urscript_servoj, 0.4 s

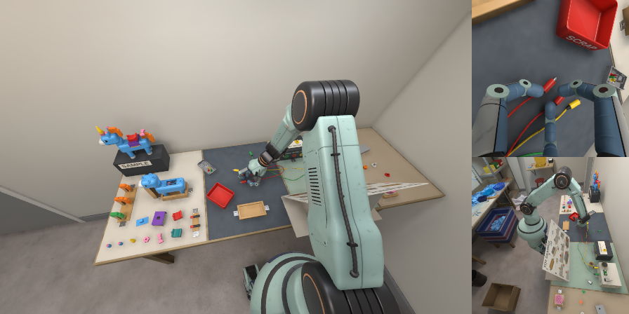R joints 7 46 108 55 39 -87, 454 67 26, 0 51 -86, 86 44 25, 26, tips 0 -20 133, 18 10 132, -18 11 133. Torso joints 305. Base. Camera 44 196 748, 61 -11 -78, -18 -98 0
servoj([0.1248, 0.8017, 1.8836, 0.9569, 0.6788, -1.5129])
rq_move(209)
set_thumb([0.000, -0.020, 0.133])
set_index([0.018, 0.010, 0.132])
set_middle([-0.018, 0.011, 0.133])
set_torso([0.305])
set_base([0.000, 0.000, 0.0000])

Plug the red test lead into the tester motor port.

servoj([0.1285, 0.8346, 1.8758, 0.9951, 0.6708, -1.5519])
rq_move(210)
set_index([0.018, 0.010, 0.133])
set_middle([-0.019, 0.010, 0.132])
set_base([0.000, 0.000, -0.0003])
